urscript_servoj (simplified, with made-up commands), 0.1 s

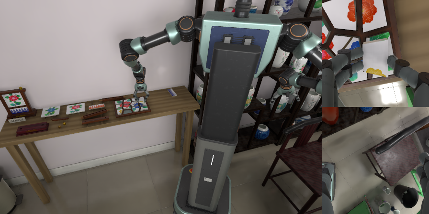R joints -52 52 140 0 -71 127, 274 -381 208, 40 -28 -87, 9 -94 34, 126, tips 0 -75 146, 12 74 147, -12 74 147. L joints -45 66 88 67 -45 103, 212 570 71, 0 1 -100, 27 -96 -1, 34, tips 0 26 145, 12 -25 146, -12 -25 147. Torso joints 902. Base. Camera -965 67 946, 77 23 -60, 28 -96 0
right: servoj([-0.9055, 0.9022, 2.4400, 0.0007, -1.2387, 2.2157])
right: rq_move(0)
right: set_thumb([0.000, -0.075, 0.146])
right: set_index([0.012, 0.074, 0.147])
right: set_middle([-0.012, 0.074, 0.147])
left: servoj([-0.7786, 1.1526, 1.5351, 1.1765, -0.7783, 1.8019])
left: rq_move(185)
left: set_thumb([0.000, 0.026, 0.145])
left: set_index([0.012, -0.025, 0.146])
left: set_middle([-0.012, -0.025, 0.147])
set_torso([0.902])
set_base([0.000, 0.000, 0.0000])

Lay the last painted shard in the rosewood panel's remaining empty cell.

left: servoj([-0.9114, 1.2297, 1.4985, 1.3117, -0.6363, 1.3509])
left: rq_move(215)
left: set_thumb([0.000, 0.017, 0.143])
left: set_index([0.012, -0.017, 0.144])
left: set_middle([-0.012, -0.017, 0.144])
set_base([0.000, 0.000, 0.0001])
